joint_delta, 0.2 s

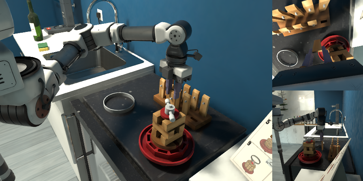R joints -38 99 78 107 78 98 116, 689 -133 158, 1 0 -100, -12 -99 0, 29. Torso joints 656. Base. Camera 174 -510 568, 56 63 -54, 75 -67 0

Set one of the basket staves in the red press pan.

R431497474603473503462490 B500500500
